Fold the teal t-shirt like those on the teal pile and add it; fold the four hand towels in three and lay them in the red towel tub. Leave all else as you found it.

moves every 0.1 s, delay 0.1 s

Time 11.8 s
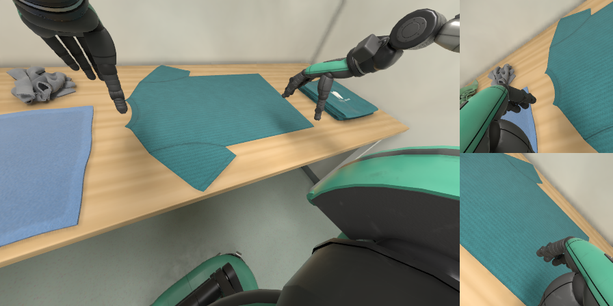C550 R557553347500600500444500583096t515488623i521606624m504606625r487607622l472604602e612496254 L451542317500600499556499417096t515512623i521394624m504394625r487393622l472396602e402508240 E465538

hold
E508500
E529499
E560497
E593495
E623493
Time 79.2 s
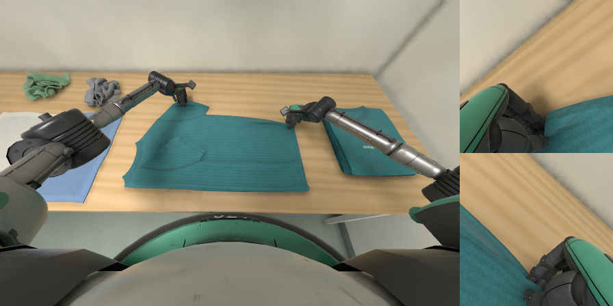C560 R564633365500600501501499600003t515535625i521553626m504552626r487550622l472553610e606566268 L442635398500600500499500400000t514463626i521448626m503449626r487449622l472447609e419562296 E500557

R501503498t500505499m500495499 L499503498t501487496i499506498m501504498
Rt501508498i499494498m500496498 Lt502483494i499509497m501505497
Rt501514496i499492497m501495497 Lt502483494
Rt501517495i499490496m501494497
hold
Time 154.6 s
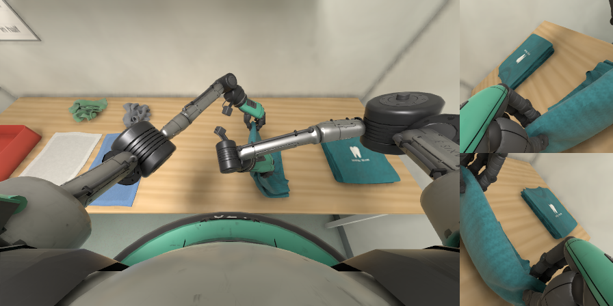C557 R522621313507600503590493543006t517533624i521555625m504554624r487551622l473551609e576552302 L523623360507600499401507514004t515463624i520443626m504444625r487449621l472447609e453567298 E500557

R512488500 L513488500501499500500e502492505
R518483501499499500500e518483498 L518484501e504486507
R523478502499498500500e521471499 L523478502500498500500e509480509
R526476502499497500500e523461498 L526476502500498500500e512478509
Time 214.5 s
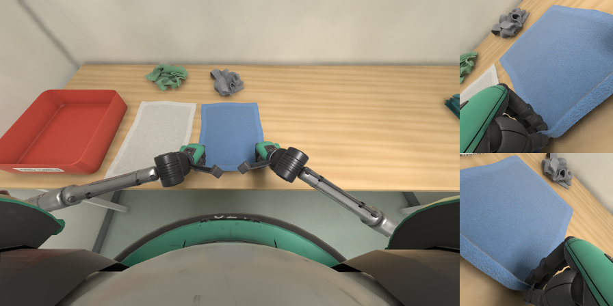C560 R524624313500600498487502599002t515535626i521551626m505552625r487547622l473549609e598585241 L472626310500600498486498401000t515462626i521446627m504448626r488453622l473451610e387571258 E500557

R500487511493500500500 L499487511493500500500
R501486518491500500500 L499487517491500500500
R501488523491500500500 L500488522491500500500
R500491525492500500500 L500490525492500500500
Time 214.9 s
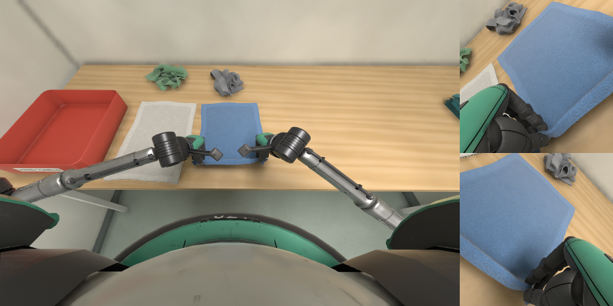C560 R525620318500599489487511598002t515535626i521551626m505552625r487547622l473549609e596586247 L472621315500599488486488402000t515462626i521446627m504448626r488453622l473451610e388569263 E500557

R500494526492500500500 L499494526492500500500
R501497527493500500500 L499497526493500500500
R501499527493500500500 L499499527493500500500
R501502526494500500500 L499502527494500500500
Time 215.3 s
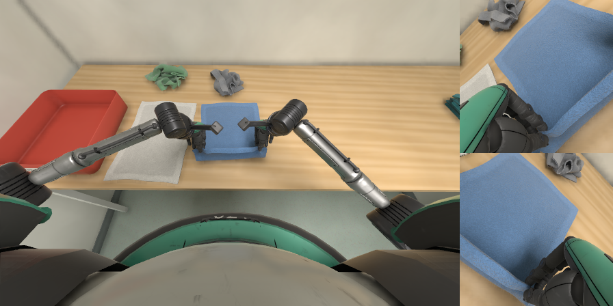C560 R525618330500597476486524596002t515535626i521551626m505552625r487547622l473549609e588587261 L472619327500597476486476404000t515462626i521446627m504448626r488453622l473451610e394570272 E500557

R500504526494500500500 L500504526494500500500
R501507526494500500500 L500506525494500500500
R501509525493500500500 L499509525493500500500
R501512524493500500500 L499512524493500500500
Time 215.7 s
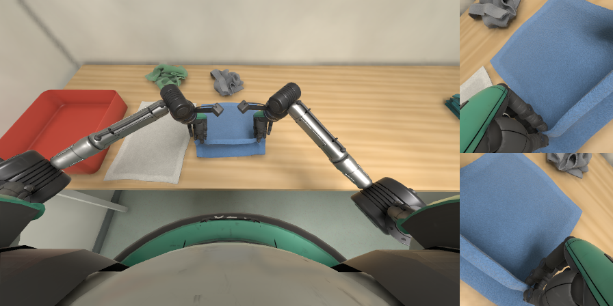C560 R525620339500595468486532594002t515535626i521551626m505552625r487547622l473549609e583586267 L472621336500595468486468406000t515462626i521447627m504448626r488453622l473451610e399570277 E500557

R501515522493500500500 L499514522492500500500
R501516517493501500500 L499516517492500500500
R501516512493501499500 L499516512493500500500
R501513506494500499500 L499514507495500500500
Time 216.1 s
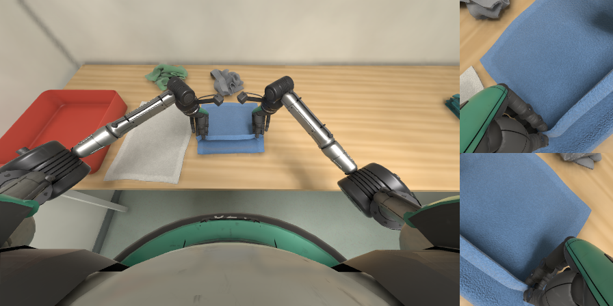C560 R525626348499590456487543589002t515535626i521551626m505551625r487547622l473549609e575583277 L472628344500590455486456411000t515463626i521447627m504448626r488453622l473451610e408571283 E500557

R501509502 L499509503497500500500
R501505500499500500500
L499501499
hold
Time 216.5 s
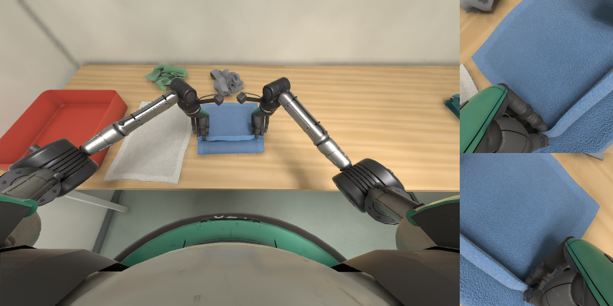C560 R525629348500588453486546587002t515535626i521551626m505551625r487547622l473549609e574583278 L472630345500588453486453413000t515463626i521447626m504448625r488453622l473451610e410572284 E500557

L499501500
Ri499492497 Ll499499500
R501500500502500500500t501510497i500500499m499504500r499508501l498506501 L499500500502500500500t501491497i500499500m500497500r499492501l498493501
R501499500505500500500t500494499i500514501m499511500r499519502l497519502 L499499500504500500500t500508499i500487500m500489500r499481501l497484502
R501498500508500500500t500482499i500522500m500524501r500528500l499526500 L499498500507500500500t500520499i500480500m500476501r499473501l500472500
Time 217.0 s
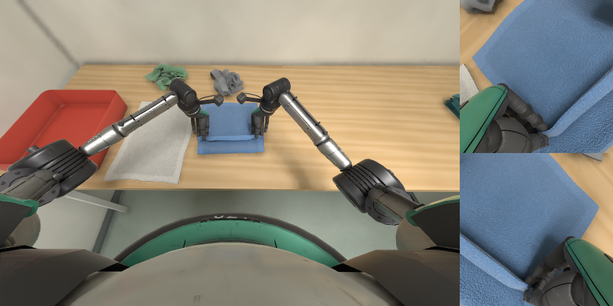C560 R525629349499589455486545588003t515535626i521553626m504554625r487551622l472553610e574583278 L471630345500589455486455412002t515462626i522445627m504446626r487449622l471447610e409572284 E500557

R500498499509500500500t500479499i499522499m500518500l501519499 L500498499510500500500t500524499i499479498m500481500r501480500l501478499
R499497498510500500500t500486500i500515499m500513500r501511499 L501498498511500500500t500516499m500487499r501491499l502489499e488499492
R500497498511500500500t500495499m500506499r500505499l501507499 L501497498511500500500t500506499i500494499m500494499r500494498l501494499
R500496498511500500500t500499500i500502500 L500496498511500500500r500496499
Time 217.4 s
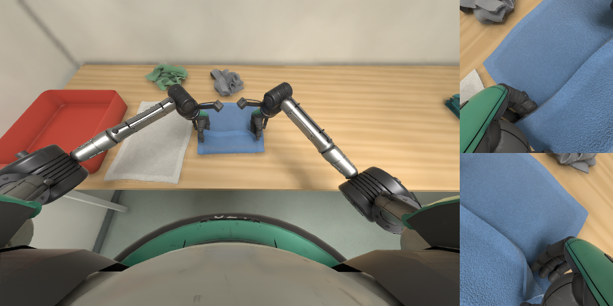C560 R525628349500595467487532594044t515516625i521577626m504575626r487575622l472575610e577585273 L471630345500595467486468406045t515484624i521423625m504425625r488426622l472424610e405572281 E500557

R500496498510500500500r500502500e512501489 L500495497510500500500
R500496498509500500500 L500495497509500500500
R500495498509500500500 L500495498508500500500
R499496497508500500500 L500496498507500500500
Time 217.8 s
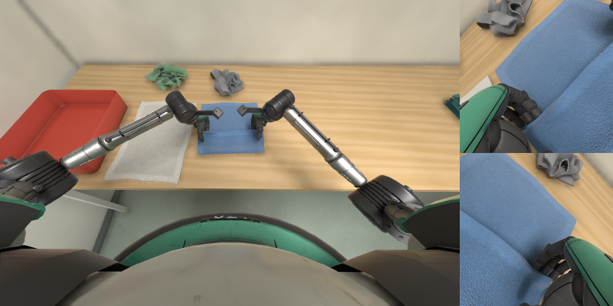C560 R525626349500598481487518597046t515516625i521577626m504578625r487578622l472580609e582586269 L471628345500598481486482403047t515484624i521422625m504422625r488423622l472420610e401572277 E500557

R500495498507500500500 L500496498507500500500
R500495498506500500500 L500495498507500500500
R500495498506500500500 L500495498506500500500
R500495498506500500500 L500495498506500500500
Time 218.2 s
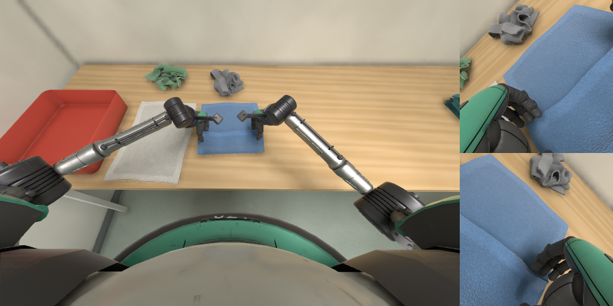C560 R525624348500600492487508599046t515516625i521577626m504578625r487578622l472580609e585587265 L472626345500600491486492401047t515484624i521422625m504422625r488423622l472420610e399572274 E500557

R500496498506500500500 L500495498506500500500
R500496498504500500500 L500496498505500500500
R500497498503500500500 L500498498503500500500
L500499499
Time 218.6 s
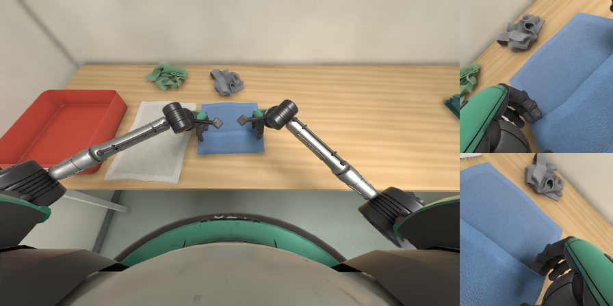C560 R525623348500600499487501599046t515516625i521577626m504578625r487578622l472580609e586587262 L471624344500600499486499401047t515484624i521422625m504422625r488423622l472420610e397572272 E500557

R500500500
hold
hold
R500499504t500501500r500499500l501499500 L500499504t500499500r500501500l500501500
R500498509i500499500m500499500 L499498510t500494500i500502500m500501500
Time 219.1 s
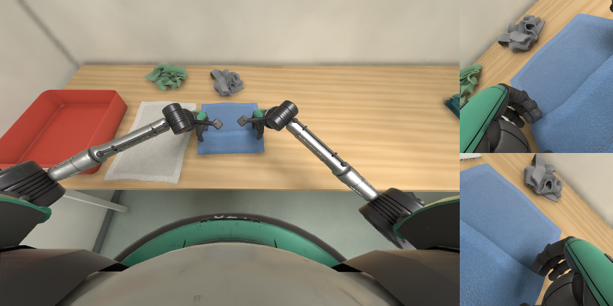C560 R525623348500600500487500599046t515516625i521577626m504578625r487578622l472580609e587587262 L471624344500600500486500401047t515484624i521422625m504422625r488423622l472420610e397572272 E500557

R500497518 L499497519t500499500i500501500
R500497525 L499497527t500496500i500502500
R500496533 L499496534t500502500i499500500
R499496537 L499496538i499500500
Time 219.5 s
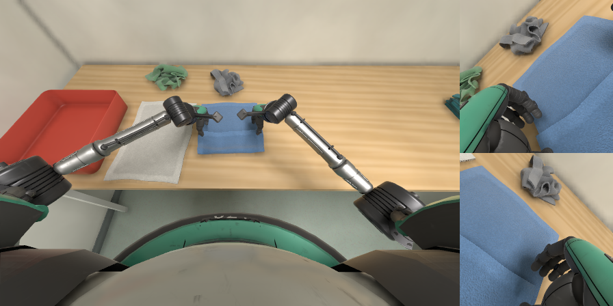C560 R525622354500600500487500599045t515517625i521577626m504577625r487577622l473579609e584586266 L471623351500600499486499401043t515481624i521424625m504423625r488423622l472421610e399572275 E500557

R499496539 L499495540i500499500e516494521
R499497539 L498496540i501500500e517493521
R500498539 L498498540e520494520
R500499540 L499499540e522494519
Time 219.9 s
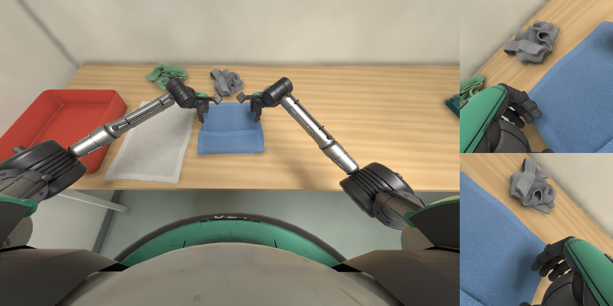C561 R525620372500600499487501599045t515517625i521577626m504577625r487577622l473579609e575581279 L471622370500600499486499401044t515483624i521424625m504423625r488423622l472421610e409569286 E500557

R499501540 L499500540
R499503539 L499502539
R499504535 L499505535
R500505530 L499506530
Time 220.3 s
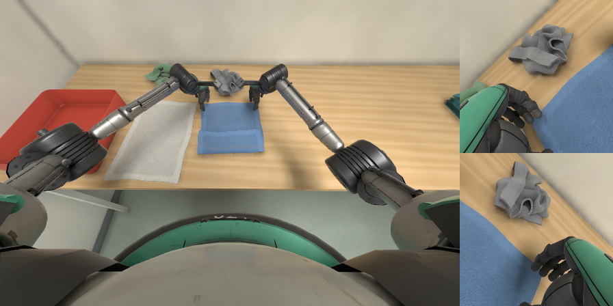C561 R524621387500600499487501599045t515517625i521577626m504577625r487577622l473579609e567576288 L470622385500600499486499401044t515483624i521424625m504423625r488423622l472421610e417567292 E500557

R500505521 L499505521
R500504513 L500503512
L500501505
hold
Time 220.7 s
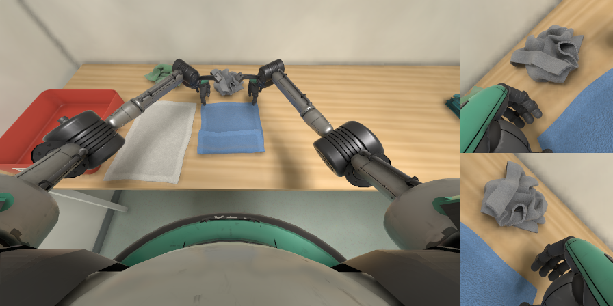C561 R524623397500600499487501599045t515517625i521577626m504577625r487577622l473579609e560570294 L470624394500600499486499401044t515483624i521424625m504423625r488423622l472421610e426564296 E500557

hold
R500500500
hold
hold
R501502500 L500503500
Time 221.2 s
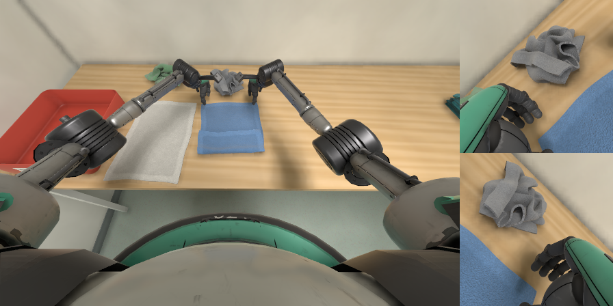C561 R524623397500600500487500599045t515517625i521577626m504577625r487577622l473579609e559570294 L470624395500600500486500401044t515483624i521424625m504423625r488423622l472421610e426564297 E500557

R501505501 L500506500
R501510501 L501511499
R500514502 L501514500
R501517502 L501517500
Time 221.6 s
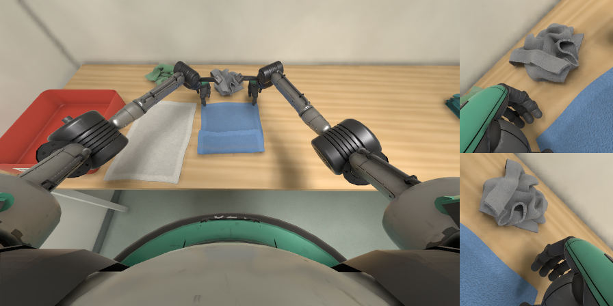C561 R524626398500600500487500599045t515517625i521577626m504577625r487577622l473579609e558569295 L470628395500600500486500401044t515483624i521424625m504423625r488423622l472421610e428565297 E500557

R501515503 L501516500
R501511502 L501512500
R500507501 L500507500
hold
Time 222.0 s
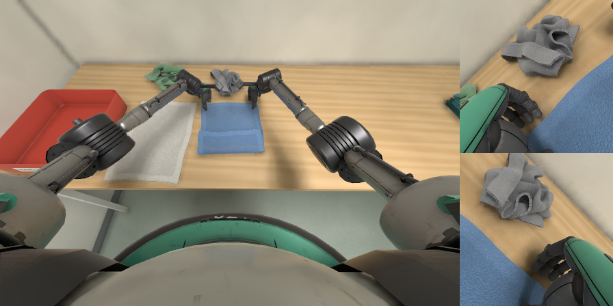C561 R525632399500600500487500599045t515517625i521577626m504577625r487577622l473579609e555568296 L471634395500600500486500401044t515483624i521424625m504423625r488423622l472421610e431566296 E500557

R500501500 L500501499
hold
hold
R500502500t500501500 L500501500
R500503500 L500503500
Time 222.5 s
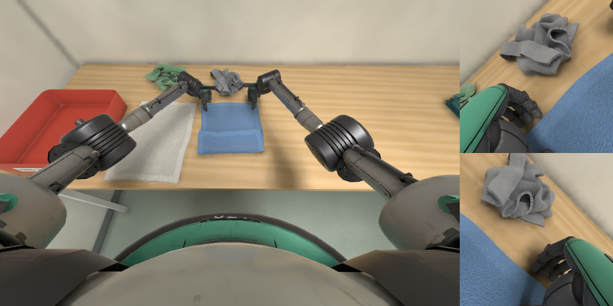C560 R525632399500600500487500599045t515517625i521577626m504577625r487577622l473579609e555568296 L471634395500600500486500401044t515483624i521424625m504423625r488423622l472421610e431567296 E500557

hold
R501503500
Rt501501500
hold
hold
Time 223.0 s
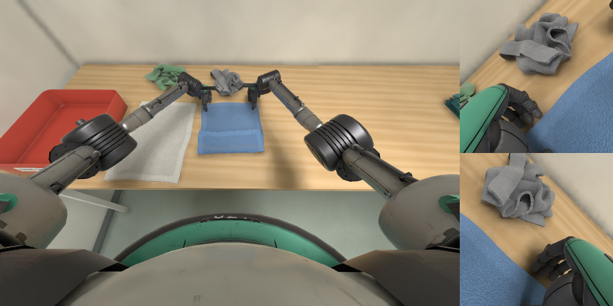C560 R525632399500600500487500599045t515517624i521577626m504577625r487577622l473579609e554568296 L471635395500600500486500401044t515483624i521424625m504423625r488423622l472421610e431567297 E500557

L500503500
Rt501502499 L500504500t500501501
hold
R500503500 L499504500
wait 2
R500502499t501503501i500497500m500498500r500497500l500498500 L499504499t501497500i500503500m500502500r500503500l501502500
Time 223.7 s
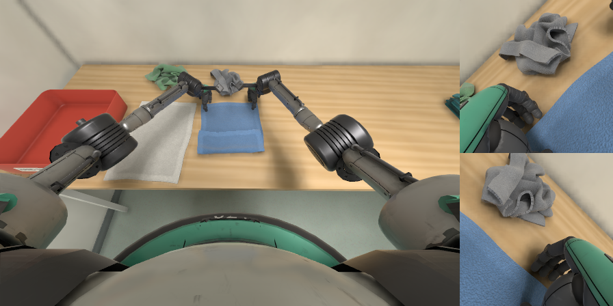C560 R525632399500600500487500599044t515517624i521577626m504577625r487577622l473579609e554568296 L471635395500600500486500401044t514482625i521424625m504423625r488423622l472421610e431566297 E500557

R501502498t500504501i500495500m500495500r500495500l500496500 L499503497t501495500i500505500m500505500r500505500l501504500
R501502497t500504501i500495500r500495500l500496500 L498503496t501495500r500505500
R501502497t500504500i500494500m500495500r500494500l500496500 L499503497t500495500i500505500m500505500r500505500l500504500
R501502497t500504500i500494500m500496500r500494500l500496500 L499503497t500495500i500505500m500505500r500505500l500503500
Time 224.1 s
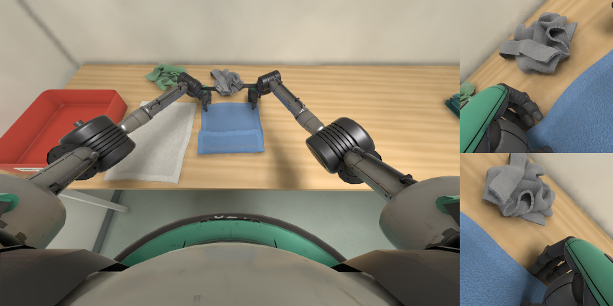C560 R525632398500600500487500599035t515521624i521571626m504572625r487571622l473575609e556569295 L471635394500600500486500401034t515478625i521429625m504428625r488429622l473425610e430567296 E500557

R501503497t500504500i500494500m500496500r500494500l500496500 L499503497t500495500i500505500r500505500l500504500
R501502496t500504500i500494500m500496500r500494500l500495500 L498503497t501495500i500505500m500505500r500505500l500504500
R501502496t500504500i500494500m500496500r500494500l500495500 L498503497t501495500i500505500m500505500r500505500l500504500
R501503497t500504500i500494500m500496500r500494500l500495500 L499503497t500495500i500505500m500505500r500505500l500505500
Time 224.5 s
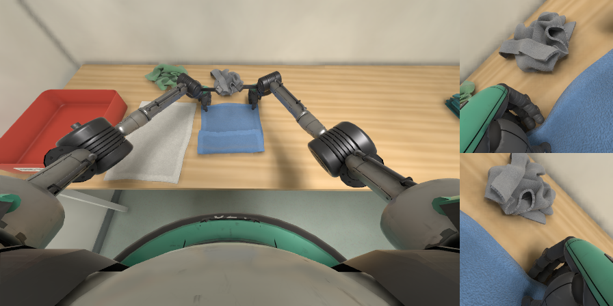C560 R525632396500600500487500599023t515527624i521563626m504566625r487563622l473569609e558571294 L470635392500600500486500401023t515472625i521435626m504435625r488435622l473430610e428568295 E500557

R500503497t500503500i500494499m500495500r500494500l500495500 L499503497t500495500i500505500m500505500r500505500l500505500
R500502496t500504500i500494499m500495500r500494500l500495500 L499503497t500495500i500506500m500505500r500505500l500505500
R501502496i500495500m500495500r500494500l500495500 L498503497t501495500i500506500m500505500r500505500l500506500
R501502497t501503500i500496500m500495500r500494500l500495500 L498503497t500495500i500506500m500505500r500505500l500506500
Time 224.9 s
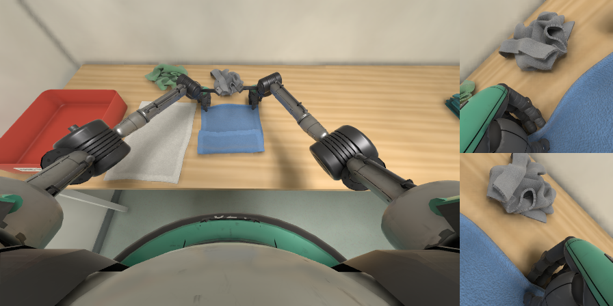C560 R525632395500600500487500599011t515532624i521556625m504561625r487556622l472563609e559573292 L470635391500600500486500401011t515467625i521442626m504441625r488442622l472436610e426569294 E500557

R501502497t500503500i500496500m500495500r500494500l500495500 L499503497t500494500i500506500m500505500r500505500l500506500
R501502497i500495500m500495500r500494500l500495500 L499503497t500494500i499507500m500505500r500505500l500506500
R501502497t500502501i500495500m500495500r500495499l500495500 L499503497t500494500i499508499m500505500r500505500l500506500
Rt500503501i500494499m500495500l500494500 Lt500492499i499505498m500506499r500506500l500506500
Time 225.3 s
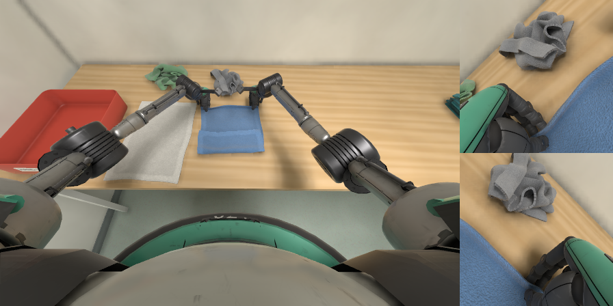C560 R525632394500600500487500599005t515535624i521553626m504556625r487550622l472557609e560573292 L470634390500600500486500401005t515464625i521444627m504444626r488447622l472443610e425569294 E500557

Rt500504500i500494498m500494500l500494500 L498504498t500497499m500507499r500506500l500506499
Rt500507500i500496499m500493499l500494500 Li500503499m500508499l500505499
Rt500502499m500492498 Lt501492498i500506498m500503498
Rt500508498i499494498m500496498 Lt501486496i500508497m500503497
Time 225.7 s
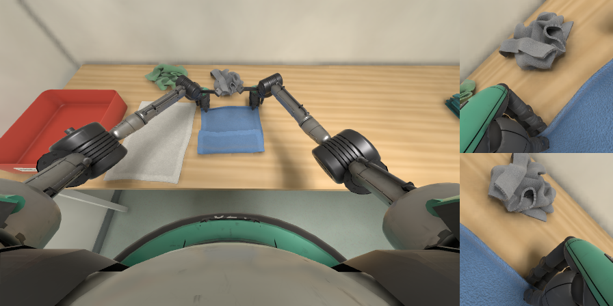C560 R525632394499600500487500599003t515535626i522553626m504553627r487548621l472550610e560574291 L470634390500600500486500401004t514466626i521447626m504448627r488453622l472450609e425569293 E500557

Rt501514496i499490497m501494497 Lt501482495i499509497m500504497
Rt501518495i499489496m501494497 Lt502480494i499510497m500506497
hold
Ri498490496 Lm501506497
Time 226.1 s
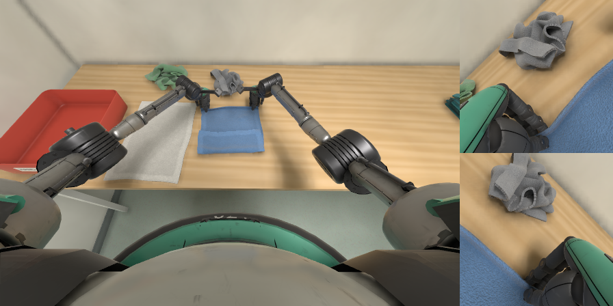C560 R525632394500600500487500599002t515535625i522551626m504553627r487548621l472549609e560574292 L470634390500600500486500401003t515465626i521447626m503446627r488453622l472451609e425569293 E500557

hold
R500501498 L499501499
R501498497 L499498498
R501493496 L499493496e491497499
R501488495 L499489494
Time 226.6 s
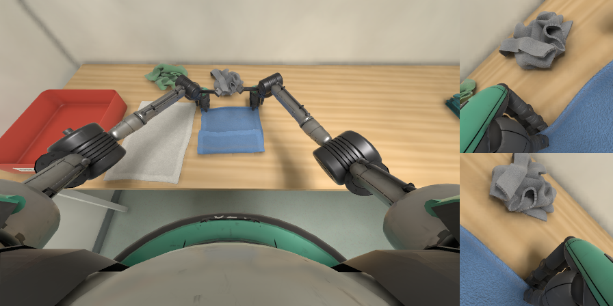C561 R525631393500600500487500599002t515535626i521550626m504553628r487548621l472549609e561574290 L470634388500600500486500401002t515464626i522447627m504446627r488453622l472451609e424569293 E500557

R500486493 L499486494
R500487494 L499487494
R501490496e508499499 L499489496
R501493497 L500493497
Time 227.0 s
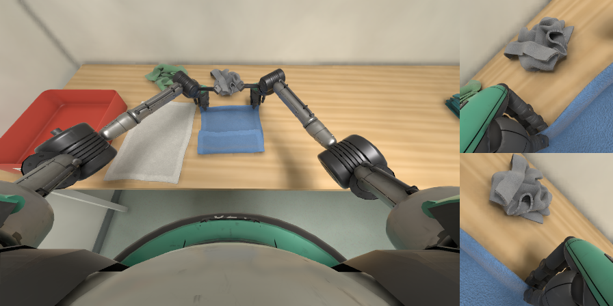C560 R525626390500600500487500599002t515535626i521550626m503553628r487548621l472549609e564576289 L470629386500600500486500401002t515464626i522447627m504446627r488453622l472451609e420568292 E500557

hold
hold
hold
hold
R500496500501500500500 L499496499501500500500
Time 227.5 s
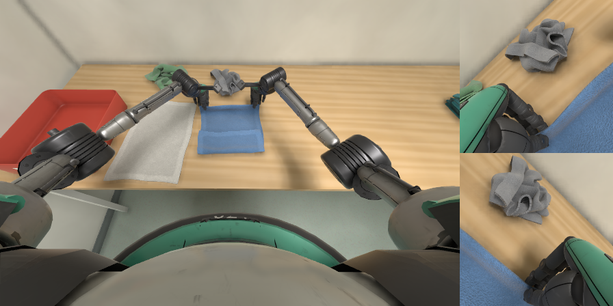C560 R525625390500600500487500599002t515535626i521550626m503553628r487548621l472549609e566575289 L470628386500600500486500401002t515464626i522447627m504446627r488453622l472451609e419568292 E500557

R500493498503500500500 L500493498503500500500
R500488494505500500500 L500488494505500500500
R500485489507500500500 L500485489507500500500
R500484483508500500500 L500483482507500500500
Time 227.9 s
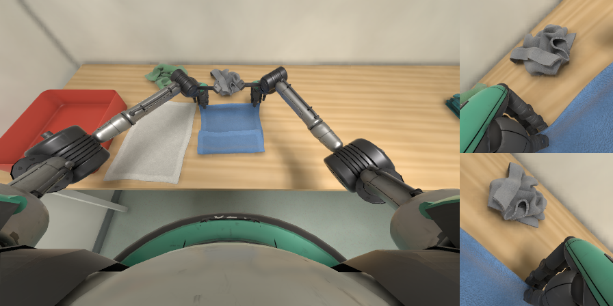C561 R525620388500600507487493599002t515535626i521550626m503553628r487548621l472549609e570578285 L470623384500600506486506401002t515463626i522447627m504446627r488453622l472451609e414569289 E500557

R500486477507499500500 L500484477507500500500
R500488474507499500500 L500488473507500500500
R500491472507500500500 L501491472507500501500
R500495472506500500500 L501494471506500501500e481502483
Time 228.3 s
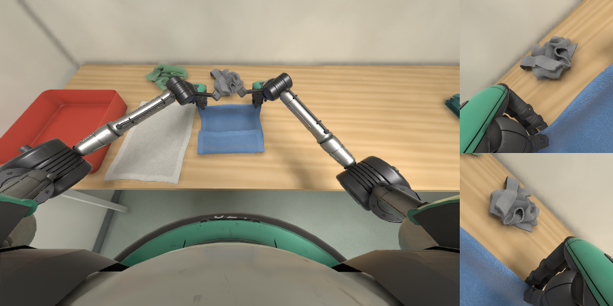C560 R525616379500599516487484598002t515535626i521550626m503553628r487548621l472549609e576582279 L470618375500599516486516402002t515463626i522447627m504446627r488453622l472451609e407570284 E500557

R500497472505500500500 L501496471506500500500
R500499471505500500500 L501499471505500500500
R500500471506500499500 L501501471505500500500
R500502471506500499500e515505475 L501502471506500500500
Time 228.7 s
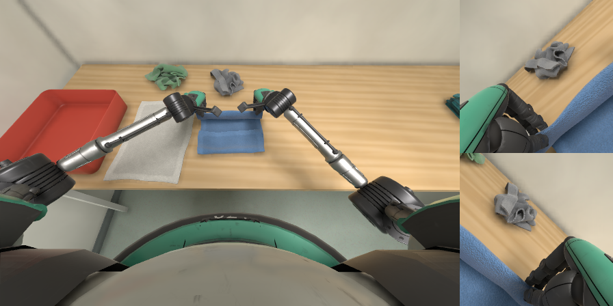C561 R525614366500597526487474596002t515535626i521550626m503553628r487548621l472549609e584587265 L470616362500597525486525404002t515463626i522446627m504446627r488453622l472451609e399572274 E500557

R500505471505500500500 L501505471506500500500
R500508472505500500500 L500507472506500500500
R500510473506499500500 L501510472506500500500
R500513474507499500500 L501513473506500500500
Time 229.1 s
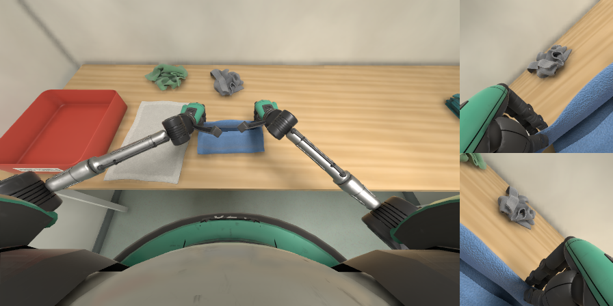C560 R526617355500594534487466593002t515535626i521550626m503553628r487548621l472549609e589589254 L471619350500594534486534407002t515463625i522446627m504445627r488453622l472451609e395575265 E500557

R500516475507500500500 L501515475507500500500
R500518480508500500500 L500517481508500500500e497505484
R499517486507500500500 L500518486507500500500
R499514492505500500500 L500514492505500501500
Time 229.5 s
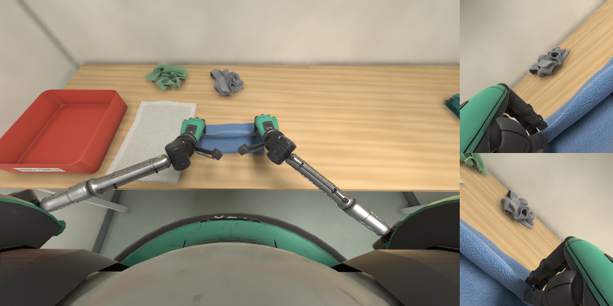C560 R526623347500590543487457589002t515535626i521550626m503553628r487548621l472549609e590591245 L471625343500590543486543411002t515463625i522446627m504445627r488453622l472451609e393577259 E500557

R499510497503500500500 L501510497503500501500
R500505499502500500500 L501505499502500500500
hold
hold
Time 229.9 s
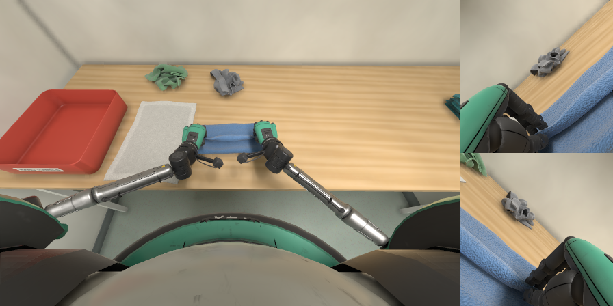C560 R525627346500588547487454588002t515535626i521550626m503553628r487548621l472549609e589592240 L471628341500588547486546412002t515463625i522446627m504445627r488453622l472451609e394579256 E500557

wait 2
R500500499 L500500499
R500501497 L500500497
R501501495 L500501496
R501501495 L500501496
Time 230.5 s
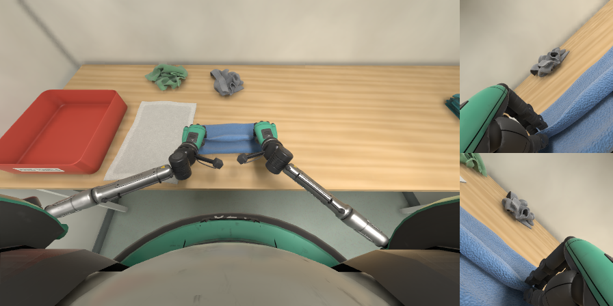C560 R525627345500588547487454588002t515535626i521550626m503553628r487548621l472549609e589592239 L471628340500588547486546412002t515463625i522446627m504445627r488453622l472451609e394579256 E500557

hold
R500500499 L500500499
hold
hold
R500500500498500500500t501514496i499494498m501496497r500502501l500503500 L500499500497500500500t501487496i499509497m500504497r500497500l500497501
